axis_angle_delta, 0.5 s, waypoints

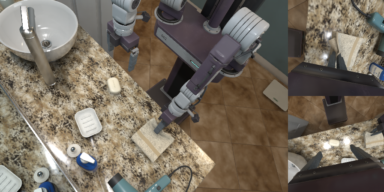R 449 -95 234, 0 0 -100, 0 100 0, 110. L 455 185 25, 37 0 -93, 93 1 37, 8. Camera 796 268 847, -43 -26 -87, -72 67 16

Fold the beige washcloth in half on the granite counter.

right position: 0.0 0.0 0.0
left position: -4.5 -0.1 0.0; rotation: 0.65 0.69 -0.31 0.1; gripper: 0.6
